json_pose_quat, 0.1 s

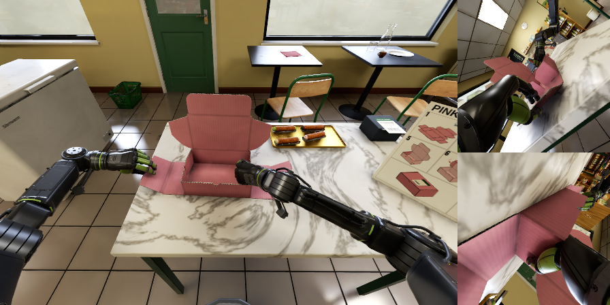R 552 -67 51, 92 -15 -37, 2 95 -32, 0, tips 17 38 124, 17 50 125, 7 45 63, -10 43 56, -22 41 51. L 534 293 40, 29 -59 -75, 12 80 -59, 13, tips 15 -31 124, 24 -58 125, 7 -60 125, -10 -40 66, -21 -39 59. Base. Camera 102 3 548, 73 1 -69, 1 -100 0
{"right": {"position": [0.552, -0.067, 0.051], "rotation": [0.542, -0.080, 0.824, -0.143], "gripper": 0.000, "thumb": [0.017, 0.038, 0.124], "index": [0.017, 0.050, 0.125], "middle": [0.007, 0.045, 0.063], "ring": [-0.010, 0.043, 0.056], "little": [-0.022, 0.041, 0.051]}, "left": {"position": [0.534, 0.293, 0.040], "rotation": [0.158, 0.010, 0.936, -0.315], "gripper": 0.013, "thumb": [0.015, -0.031, 0.124], "index": [0.024, -0.058, 0.125], "middle": [0.007, -0.060, 0.125], "ring": [-0.010, -0.040, 0.066], "little": [-0.021, -0.039, 0.059]}, "base": [0.000, 0.000, 0.000]}

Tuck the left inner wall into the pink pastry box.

{"right": {"position": [0.552, -0.069, 0.040], "rotation": [0.559, -0.080, 0.812, -0.148], "thumb": [0.018, 0.067, 0.110], "index": [0.023, 0.022, 0.110], "middle": [0.007, 0.045, 0.064], "ring": [-0.011, 0.042, 0.056], "little": [-0.021, 0.041, 0.051]}, "left": {"position": [0.535, 0.293, 0.041], "gripper": 0.012, "thumb": [0.015, -0.028, 0.124], "index": [0.024, -0.053, 0.125], "middle": [0.007, -0.056, 0.125], "ring": [-0.010, -0.040, 0.065], "little": [-0.021, -0.039, 0.060]}}
